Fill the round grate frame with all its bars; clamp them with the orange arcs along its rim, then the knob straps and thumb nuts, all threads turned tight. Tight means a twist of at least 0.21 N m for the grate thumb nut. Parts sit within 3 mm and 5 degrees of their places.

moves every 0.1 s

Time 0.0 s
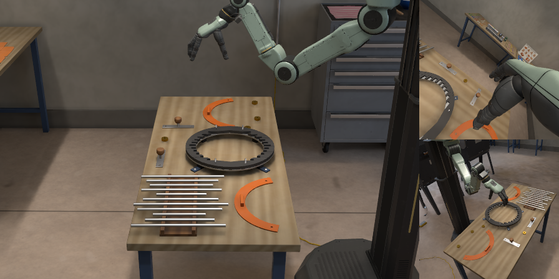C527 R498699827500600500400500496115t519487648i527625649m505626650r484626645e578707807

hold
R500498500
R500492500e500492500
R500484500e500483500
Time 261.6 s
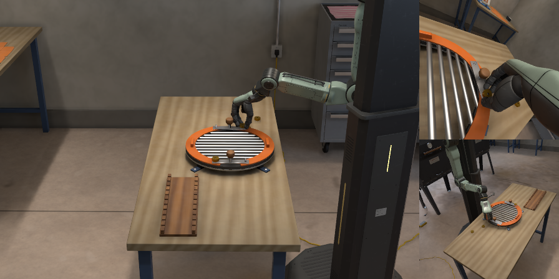C527 R534769814500600500431500573022t519535649i531575650m508577650r487549580e642718778

Rt503527491i498489496m499488495r500500496
Rt502522493i498491497m499490496
R500499501500506500500r500500496
R500499501500514500500
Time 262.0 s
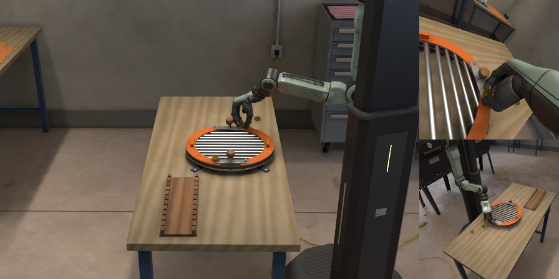C527 R534769814500600500436500577019t519538649i530575650m507576649r487549575e642718778

R499500501500517500500t502522493i499490497m500490496r500500497
R500500501500517500500t503521493i499491497r500501497
R500499501500517500500t505524492i499491497m500489496r500501497
R500499501500517500500t507527491i498490497m500487495r500501497
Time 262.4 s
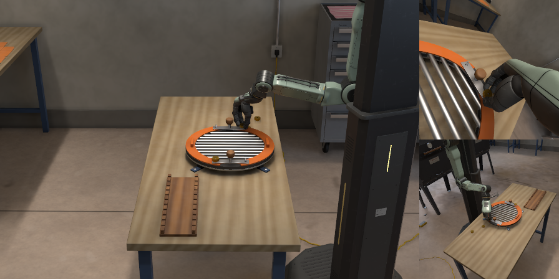C527 R534769814499600500457500590018t515538648i531573649m508576650r487550571e637718779

R500499501500517500500t508529489i497489496m500486494r500501497
R500500501500517500500m499485494
R500500501500517499500t510529490r500501498
R501499501500517499500t512529490r500501499
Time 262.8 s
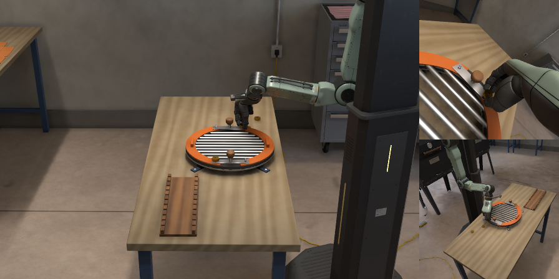C527 R533769814499600500481499598018t514538648i531573649m508576650r487551568e631718779

R501499501500517499500
R501500500500517500500
R500500500500518500500t513530489
R500499501499518499500
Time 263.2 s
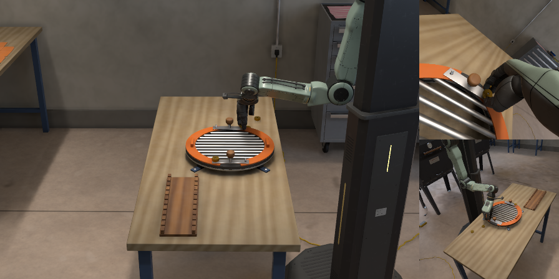C527 R533769814499600501503499600017t513538648i531574649m507576650r487551568e623717779

R500500501499517499500t515529489i497488496
R500500500500516500500
R499499500500510500500
hold
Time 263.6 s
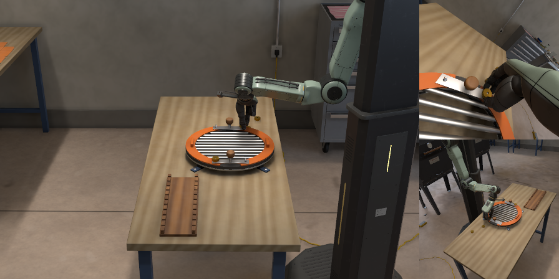C527 R534769814500600501524499597017t513539648i531575650m507574649r487551568e617716779

Rt517529489i498485495m500488495
hold
R500500500
hold
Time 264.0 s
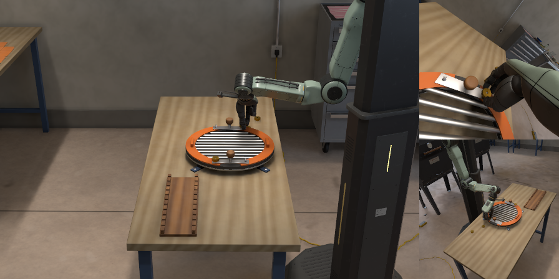C527 R535769814500600501524499597016t516539648i532576650m508572649r487551568e617716779

hold
Rt516529489i496483494m499492496
Rt513525491i496485495m500493497
R497500501t506511497i498494498m500497499
R496499501t499500500i501500500m501500500
Rt500499500m500501500
